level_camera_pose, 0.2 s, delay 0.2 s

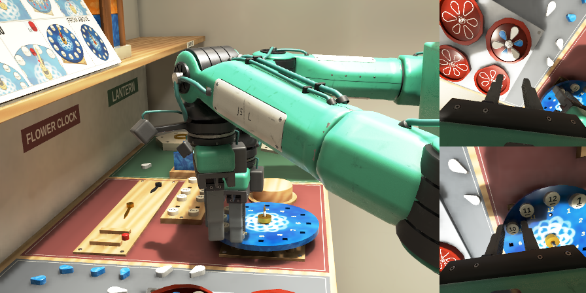R 22 384 848, 0 100 0, 16 0 99, 31. L -15 299 681, 0 100 0, -11 0 99, 36. Base. Camera 435, -1 26 96, 100 3 0
R505596462500600500516500599031 L496575420500600500489500599036 B500500500

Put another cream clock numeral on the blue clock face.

R505594463500600500516500599030
